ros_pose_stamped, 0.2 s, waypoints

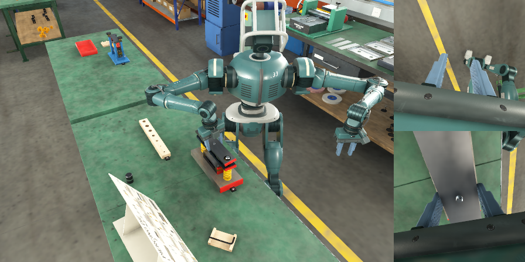R 357 -216 152, -9 13 -99, -51 85 16, 56. L 401 349 150, 0 0 -100, 3 -100 0, 40. Base. Camera 1452 -200 1067, -79 -7 -61, -6 100 -4
right_pose: {position: {x: 0.3568, y: -0.2161, z: 0.1520}, orientation: {x: 0.267, y: -0.960, z: -0.076, w: 0.026}}
right_gripper: {position: 0.0558}
left_pose: {position: {x: 0.4007, y: 0.3494, z: 0.1500}, orientation: {x: 1.000, y: 0.017, z: 0.000, w: 0.002}}
left_gripper: {position: 0.0396}
base: {forward: 0.0000, left: 0.0000, turn_left: 0.000}

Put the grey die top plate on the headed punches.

right_pose: {position: {x: 0.3545, y: -0.2133, z: 0.1535}, orientation: {x: 0.267, y: -0.960, z: -0.077, w: 0.023}}
right_gripper: {position: 0.0458}
left_pose: {position: {x: 0.4003, y: 0.3491, z: 0.1501}, orientation: {x: 1.000, y: 0.018, z: 0.000, w: 0.002}}
base: {forward: 0.0001, left: 0.0005, turn_left: 0.000}
